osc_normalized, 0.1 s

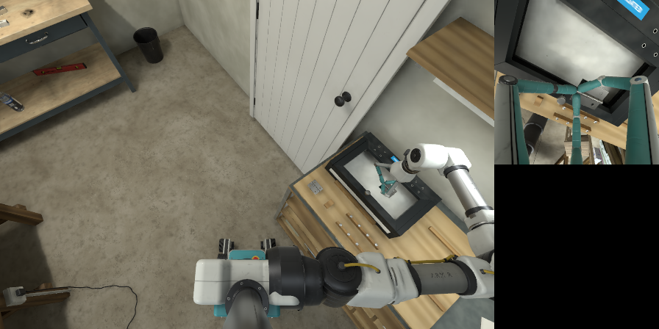R 375 -580 959, 0 1 -100, -81 -58 0, 5, tips 0 -6 167, 9 4 167, -9 5 167. Base. Camera 37 -12 1950, 40 1 -92, 1 -100 -1

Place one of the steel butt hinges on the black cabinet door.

[0.025, -0.146, -0.003, 0.000, 0.000, 0.000, 1.00, 0.000, 0.000, 0.000, 0.000, 0.000, 0.000, 0.000, 0.000, 0.000, 0.000, 0.000, 0.000]
